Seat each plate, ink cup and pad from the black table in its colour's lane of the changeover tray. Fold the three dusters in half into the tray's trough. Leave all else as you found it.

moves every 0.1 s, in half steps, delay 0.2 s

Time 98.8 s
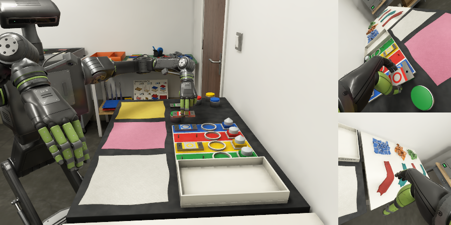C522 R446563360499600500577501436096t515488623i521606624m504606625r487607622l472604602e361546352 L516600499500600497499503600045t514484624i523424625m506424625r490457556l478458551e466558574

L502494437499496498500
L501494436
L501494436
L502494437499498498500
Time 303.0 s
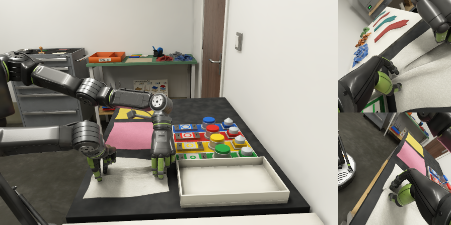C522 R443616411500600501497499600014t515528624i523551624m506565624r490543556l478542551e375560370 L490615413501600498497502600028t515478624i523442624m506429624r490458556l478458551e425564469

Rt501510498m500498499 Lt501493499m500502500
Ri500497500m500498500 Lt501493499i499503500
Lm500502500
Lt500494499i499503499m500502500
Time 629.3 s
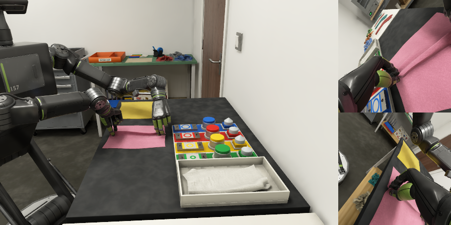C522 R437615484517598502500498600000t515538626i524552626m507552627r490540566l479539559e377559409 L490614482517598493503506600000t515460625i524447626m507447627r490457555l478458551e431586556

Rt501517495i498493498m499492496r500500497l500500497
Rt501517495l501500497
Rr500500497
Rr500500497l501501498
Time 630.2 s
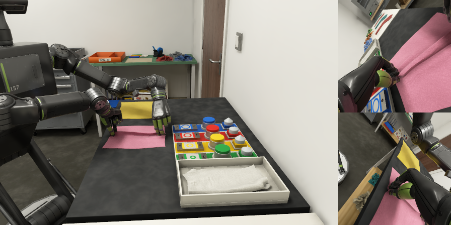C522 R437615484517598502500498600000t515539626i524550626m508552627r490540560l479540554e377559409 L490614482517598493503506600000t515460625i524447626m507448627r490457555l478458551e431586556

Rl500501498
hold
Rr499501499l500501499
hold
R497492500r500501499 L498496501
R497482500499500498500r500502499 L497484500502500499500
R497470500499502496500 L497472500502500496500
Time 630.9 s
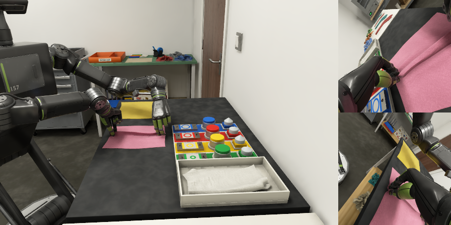C522 R437615484517598502500498600000t515539626i524550626m508552627r490541557l478541551e377559408 L490614482517598493503506600000t515460625i524447626m507448627r490457555l478458551e431586556

R496460501498502494500 L497460500503500493500
R494454499498500494500 L496456498503498493500
R494450499500500493500 L496452498501498494500
R496450501500500493500 L497452500501500494500
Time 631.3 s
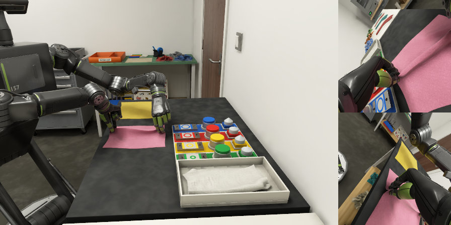C522 R437609484520598501501499600000t515539626i524550626m508552627r490543556l478542551e376554407 L490608482520598495503505600000t515460625i524447625m507448627r490457555l478458551e432583557

R496450501499500496500 L497452500504500495500
R496450501499500496500 L496452498504500495500
R497450500498500494500 L496450498503500493500
R499454498498500494500 L499452498503498493500
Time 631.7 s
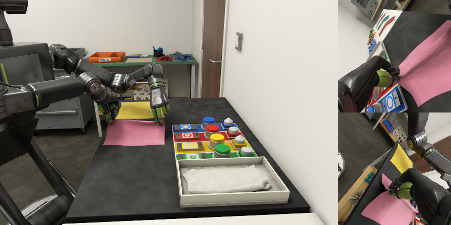C522 R437598484525597500501499600000t515539626i524550626m508552627r490543556l478542551e376548405 L490598482524597497502503600000t515460625i524447625m507448627r490457555l478458551e434580557

R502456496498502494500 L500456497504498495500
R507460493500500493500 L507460495503500493500
R512464489 L510464493503500493500
R518470484499498496500 L516468491501498494500
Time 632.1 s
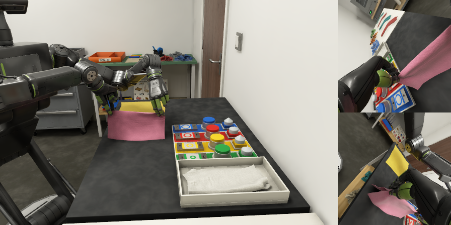C522 R437590483529596499502500600000t515539626i524550626m508552627r490543556l478542551e376544404 L491590482528596499501501600000t515460625i524447625m507448627r490457555l478458551e436576556

R523474481499496496500 L521470488501496494500
R527480479499496496500 L525476487501496494500
R530484476501496494500 L530480486499496496500
R533486474501494494500 L536482484499494496500
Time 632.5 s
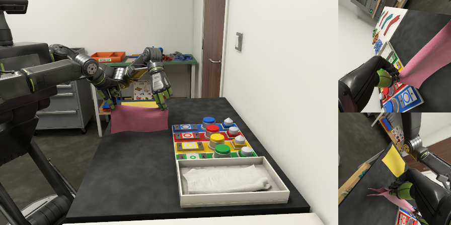C522 R442583480532595500500500600000t515539626i524550626m508552627r490543556l478542551e376542404 L495583480532595501500499600000t515460625i524447625m507448627r490457555l478458551e438572552

R536486474 L536484482501494494500
R535486473500496497500 L534486483501496494500
R533484474499496496500 L536486484501496494500
R533486474499496496500 L537484483501494494500
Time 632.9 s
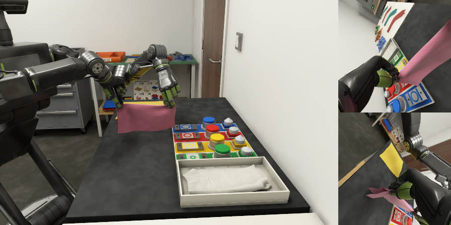C522 R451580475535594502496500600000t515539626i524550626m508552627r490543556l478542551e378542407 L504580477535594502496499600000t515460625i524447625m507448627r490457555l478458551e441566545

R536486474499496496500 L537484483498494494500
R536486474499494496500 L537486483498496494500
R535486473499494496500 L536486484501496494500
R535486473499496496500 L536484482501496494500
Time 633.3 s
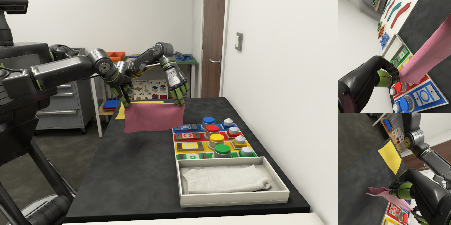C522 R460577469538593503492500600000t515539626i525550626m508552627r490543556l478542551e381541412 L513577473538592503492500600000t515460625i524447625m507448627r490457555l478458551e442560538

R533486474499496496500e517480537 L537484483500494493500
R531486475499496496500e519478543 L536486484
R530486476499496496500e519480550 L531486485499496496500
R523490481e519484555 L524488488499496496500
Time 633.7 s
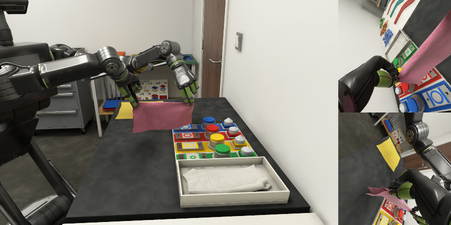C522 R467575464539592504489500599000t515539626i525550626m508552627r490543556l478542551e383539418 L521575470541591505489499599000t515460625i524447625m507448627r490457555l478458551e442553531

R517490486500498497500 L517490493501496494500
R507494493 L508494497
R498496497499500498500 L499494498
hold
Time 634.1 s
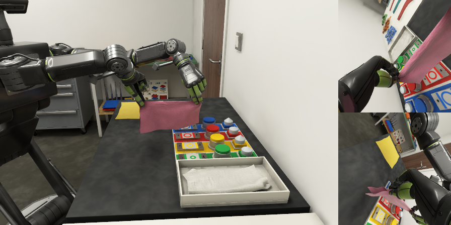C522 R474573460541591506486500599000t515539626i525550626m508552627r490543556l478542551e387535429 L528573468543590507486500599000t515460625i524447625m507448627r490457555l478458551e440541521

hold
hold
hold
hold
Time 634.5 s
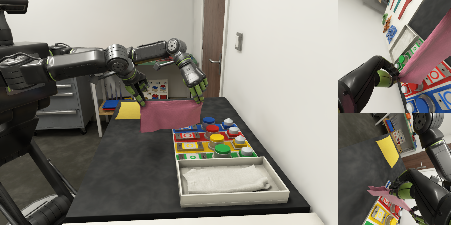C522 R474573460542591505486500599000t515539626i525550626m508552627r490543556l478542551e387535429 L529572467543590507486500599000t515460625i524447625m507448627r490457555l478458551e440540520

hold
B503499500
B511494498
B523488497
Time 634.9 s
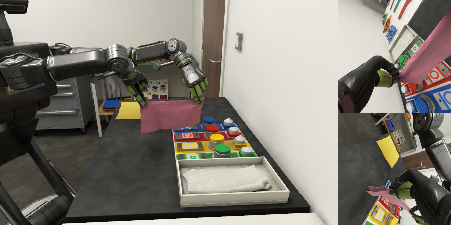C522 R475573460542591505486501599000t515539626i525550626m508552627r490543556l478542551e388535429 L529572468543590507486500599000t515460625i524447625m507448627r490457555l478458551e440540520

B533484495
B541480494
B543479494
B542480495
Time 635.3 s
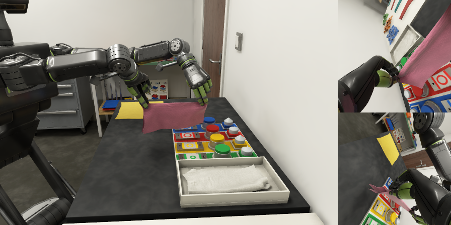C522 R480573448542591505487501599000t515539626i525550626m508552627r490543556l478542551e395536416 L534572455543590506487500599000t515460625i524447625m507448627r490457555l478458551e449540506

B536483495
B526487496
B514492498
hold
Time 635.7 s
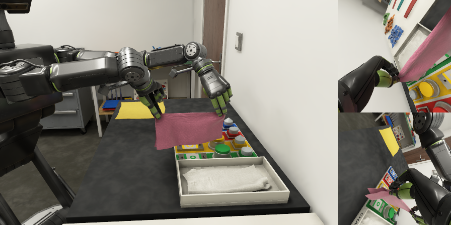C522 R491574429542591505489500599000t515539626i525550626m508552627r490543556l478542551e403535400 L546573435543590506488499599000t515460625i524447625m507448627r490457555l478458551e459540491

hold
hold
R496500498
hold
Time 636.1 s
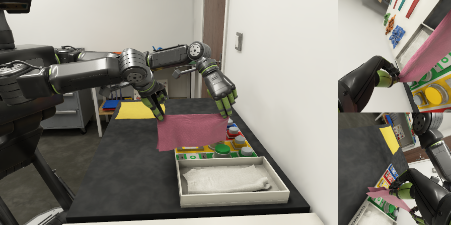C522 R491573428542591504489501599000t515539626i525550626m508552627r490543556l478542551e403535399 L546572434544590505489500599000t515460625i524447625m507448627r490457555l478458551e459540490

hold
hold
hold
hold
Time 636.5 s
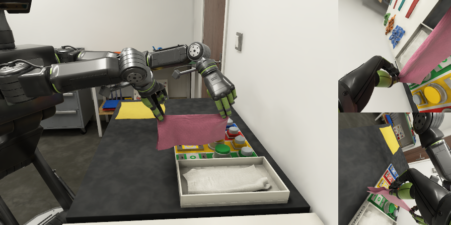C522 R492573427542591504489500599000t515539626i525550626m508552627r490543556l478542551e404535399 L546573433543590505489500599000t515460625i524447625m507448627r490457555l478458551e459540489

hold
L493498500
hold
hold
